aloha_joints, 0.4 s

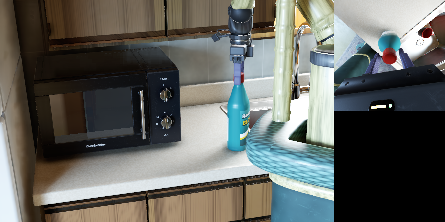R joints -90 34 -34 110 28 43 114, 253 416 420, 0 2 -100, 96 28 1, 51. Torso joints 869. Camera -1191 -263 913, 78 52 -35, 55 -84 -4
[-1.565, 0.598, -0.587, 1.919, 0.482, 0.753, 1.987, 0.46, 0.869]

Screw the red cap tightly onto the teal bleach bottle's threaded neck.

[-1.580, 0.580, -0.602, 1.917, 0.468, 0.770, 2.008, 0.64, 0.869]
